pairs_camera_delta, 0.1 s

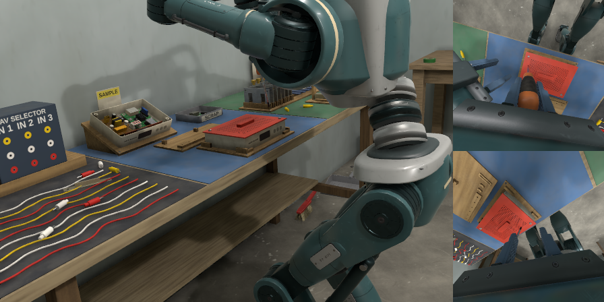R 143 -240 1339, 4 100 -3, 94 -3 35, 46. L 91 -271 1251, 24 90 36, -56 44 -71, 29. Base. Camera 376, -8 -95 -31

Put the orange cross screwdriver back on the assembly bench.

R: position x=-15 y=-6 z=-8 rotation rx=+2.8 ry=+11.8 rz=-4.4 | L: position x=-44 y=-3 z=-1 rotation rx=+5.2 ry=+9.0 rz=-3.0 grip=-29 | base forward=+0 left=+0 turn_left=+0.0
